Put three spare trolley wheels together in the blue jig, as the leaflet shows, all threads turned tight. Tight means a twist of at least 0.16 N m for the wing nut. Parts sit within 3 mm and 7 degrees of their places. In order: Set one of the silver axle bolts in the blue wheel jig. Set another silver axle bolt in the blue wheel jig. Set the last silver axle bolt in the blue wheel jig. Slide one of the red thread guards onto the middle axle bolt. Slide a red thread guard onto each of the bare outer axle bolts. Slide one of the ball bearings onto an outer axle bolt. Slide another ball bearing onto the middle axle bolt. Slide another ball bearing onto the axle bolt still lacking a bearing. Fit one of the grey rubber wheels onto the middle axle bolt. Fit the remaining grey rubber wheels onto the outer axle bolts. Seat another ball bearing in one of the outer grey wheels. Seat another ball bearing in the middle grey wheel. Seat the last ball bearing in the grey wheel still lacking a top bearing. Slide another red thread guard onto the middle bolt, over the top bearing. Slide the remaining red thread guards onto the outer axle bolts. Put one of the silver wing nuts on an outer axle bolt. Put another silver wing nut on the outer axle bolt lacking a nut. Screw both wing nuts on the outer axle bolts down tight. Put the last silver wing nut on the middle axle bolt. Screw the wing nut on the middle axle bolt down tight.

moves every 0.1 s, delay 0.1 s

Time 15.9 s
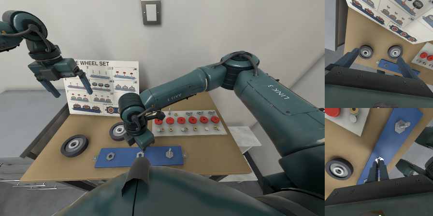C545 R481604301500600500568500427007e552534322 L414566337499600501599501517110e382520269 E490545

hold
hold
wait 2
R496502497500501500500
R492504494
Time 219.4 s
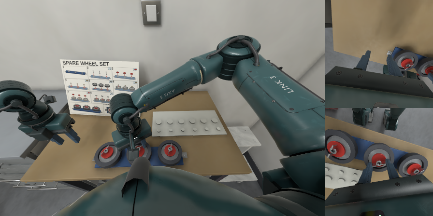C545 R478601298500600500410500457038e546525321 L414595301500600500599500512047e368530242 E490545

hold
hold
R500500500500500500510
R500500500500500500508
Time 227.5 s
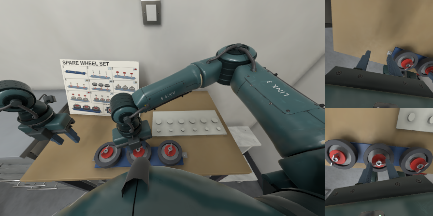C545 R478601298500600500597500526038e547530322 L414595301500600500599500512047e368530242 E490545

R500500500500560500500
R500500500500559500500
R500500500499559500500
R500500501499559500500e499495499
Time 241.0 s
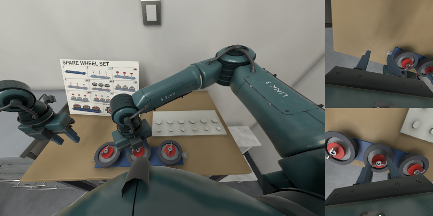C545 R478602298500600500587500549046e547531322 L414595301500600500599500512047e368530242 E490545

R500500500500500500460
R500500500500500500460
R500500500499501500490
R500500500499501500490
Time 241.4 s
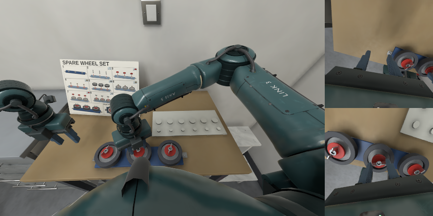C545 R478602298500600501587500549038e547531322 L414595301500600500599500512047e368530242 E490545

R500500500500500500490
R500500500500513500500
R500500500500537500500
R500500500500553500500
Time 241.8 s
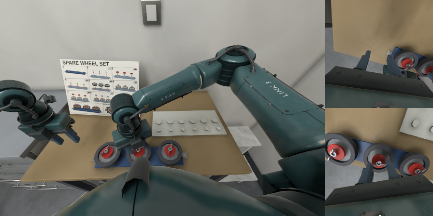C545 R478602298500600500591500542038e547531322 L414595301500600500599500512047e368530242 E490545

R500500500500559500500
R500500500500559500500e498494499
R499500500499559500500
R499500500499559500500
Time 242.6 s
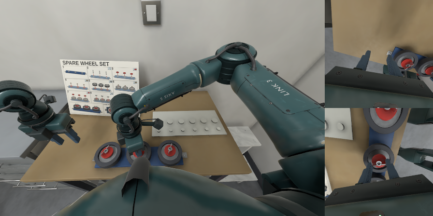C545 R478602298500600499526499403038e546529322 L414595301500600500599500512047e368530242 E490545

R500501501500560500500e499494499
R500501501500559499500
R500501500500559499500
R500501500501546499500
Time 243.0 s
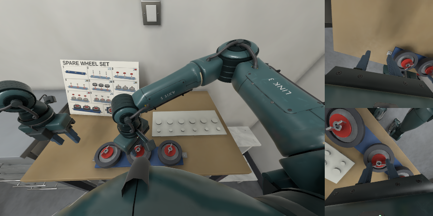C545 R478602298500600499440499420038e546527321 L414595301500600500599500512047e368530242 E490545

R500501500501522500500
hold
hold
R500500501500500500510
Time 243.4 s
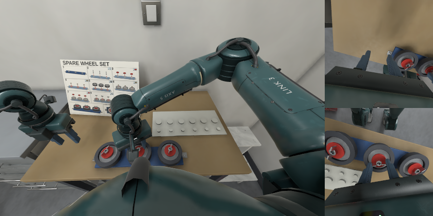C545 R478602298500600500413500451038e546527321 L414595301500600500599500512047e368530242 E490545

R500500501500500500508
hold
hold
R500500499500496500500
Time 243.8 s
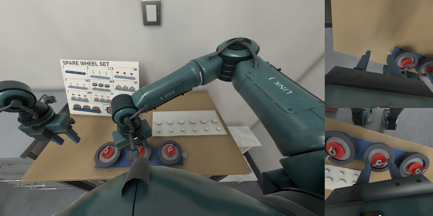C545 R478602298500600500413500452046e546527321 L414595301500600500599500512047e368530242 E490545

R500500500500477500500
R500500500500457500500
R500500500500449500500
R500500500500448501500
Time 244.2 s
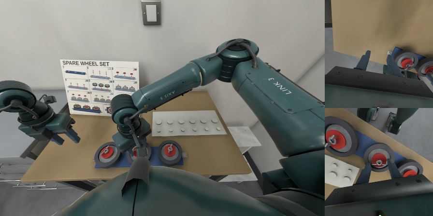C545 R478602298500600500433500425046e546527321 L414595301500600500599500512047e368530242 E490545

R500500500500447501500
R500500500500447500500
R500500500500448500500
R500500500500451500500e500499500
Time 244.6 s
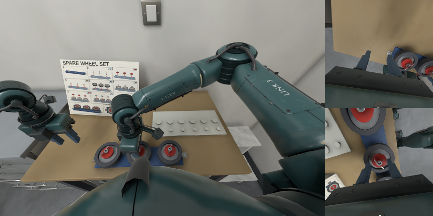C545 R478602298500600500507500400046e547529322 L414595301500600500599500512047e368530242 E490545

R500500500500469501500
hold
R500500500500499500500
hold
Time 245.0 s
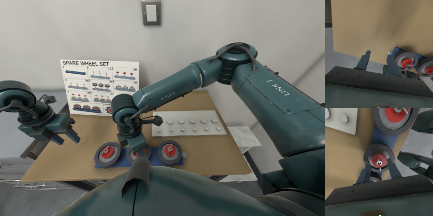C545 R478602298500600500552500414046e547529322 L414595301500600500599500512047e368530242 E490545

R500500500500500500460
R500500500500500500460
R500500500500500500460
R500500500500500500462
hold
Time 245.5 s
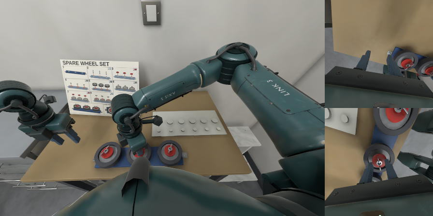C545 R478602298500600500552500414029e547529322 L414595301500600500599500512047e368530242 E490545

hold
hold
hold
R500500500500504500500
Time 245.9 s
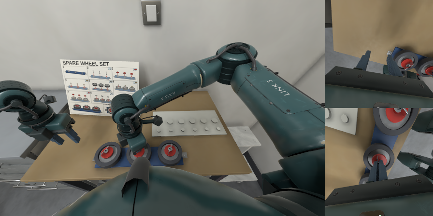C545 R478602298500600500552500414003e547529322 L414595301500600500599500512047e368530242 E490545

R500500500500524500500
R500500500500546499500
R500500500500556499500
R500500500500558500500
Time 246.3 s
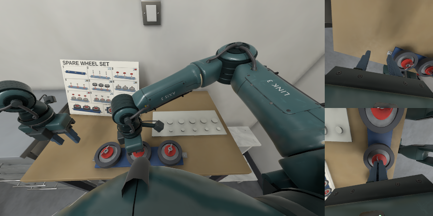C545 R478602298500600500519500402003e547529321 L414595301500600500599500512047e368530242 E490545

R500500500500558500500
R500500500500557500500e499494499
R500501500500557499500
R500501500500558499500
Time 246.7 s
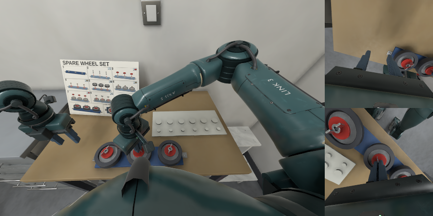C545 R478602298500600500437500423003e546528321 L414595301500600500599500512047e368530242 E490545

R500501500500557500500
R500501500500556500500
R500501500500550500500
R500501501499542500500e499495499
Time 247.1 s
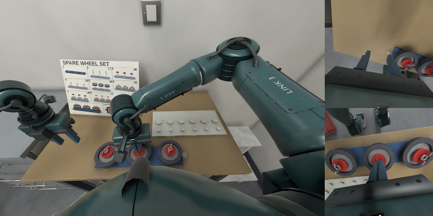C545 R478602298500600500400500498003e546526321 L414595301500600500599500512047e368530242 E490545

R500501501499532500500
R500501500500524500500
R500501500500513500500
hold
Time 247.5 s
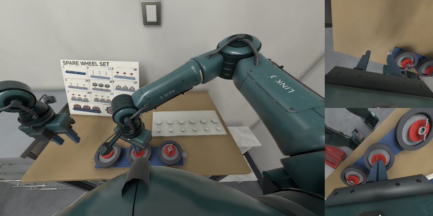C545 R478602298500600500411500546003e546525321 L414595301500600500599500512047e368530242 E490545

hold
R500501500500501500527
hold
hold
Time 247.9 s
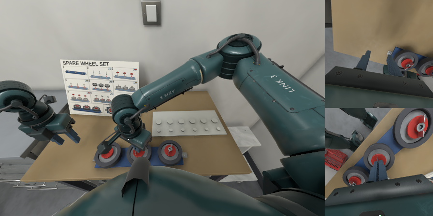C545 R478602298500600500413500549004e546525321 L414595301500600500599500512047e368530242 E490545

hold
hold
hold
hold
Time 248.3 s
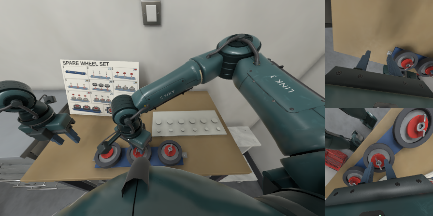C545 R478603298500600500413500549030e546525321 L414595301500600500599500512047e368530242 E490545

hold
R500499500
hold
R500497500
R500493500
R500486500
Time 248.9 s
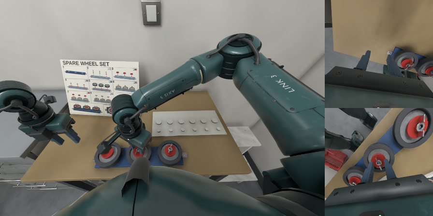C545 R478602298500600500413500549030e546524321 L414595301500600500599500512047e368530242 E490545

R502475500
R507465498
R521464493
R534468489
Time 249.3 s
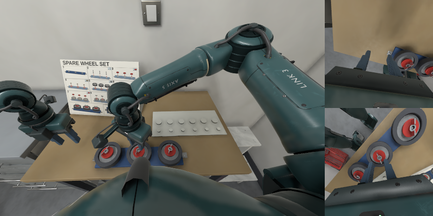C545 R479591298500600500413500549030e549519320 L414595301500600500599500512047e368530242 E490545

R537475488
R534482489500500499500
R525489492
R516493495
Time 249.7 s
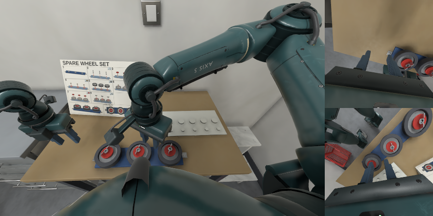C545 R494580293500600500413499549030e563512318 L414595301500600500599500512047e368530242 E490545

R508497498
hold
hold
hold
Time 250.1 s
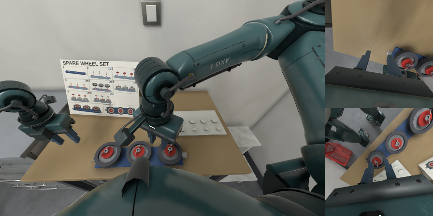C545 R498578292500600500413500549030e568511317 L414595301500600500599500512047e368530242 E490545

hold
hold
hold
hold
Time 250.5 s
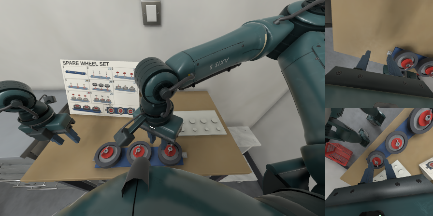C545 R498578292500600500413500549030e568511317 L414595301500600500599500512047e368530242 E490545

hold
hold
hold
hold
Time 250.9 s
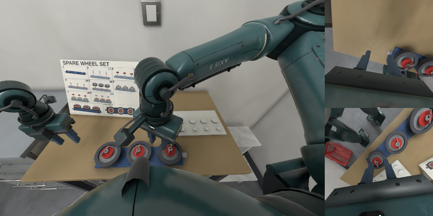C545 R498578292500600500413500549030e568511317 L414595301500600500599500512047e368530242 E490545

done
